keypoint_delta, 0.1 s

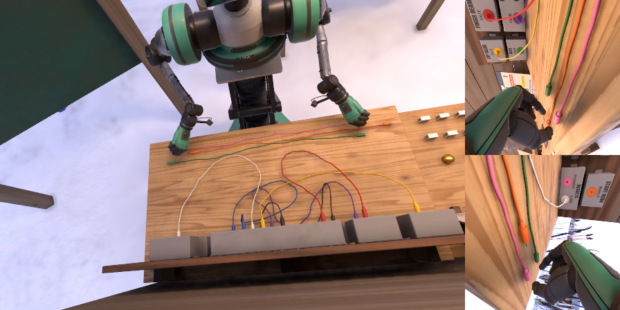R -454 982 428, -79 61 -7, 9 0 -100, 13, tips 15 27 125, 15 67 126, 6 43 74, -10 40 66, -21 39 60. L 375 984 507, 77 64 7, -10 1 100, 14, tips 15 -27 124, 15 -67 126, 6 -44 74, -10 -40 66, -21 -39 60. Base. Camera 1021, -17 92 36, 98 18 0

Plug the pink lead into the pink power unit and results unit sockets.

R496508501501500494501501503t500502500i500499500m500500500r500500499l500500500 L501509500501500494500501504t500496499i500505499m500500500r500500500l501500500 B500500500
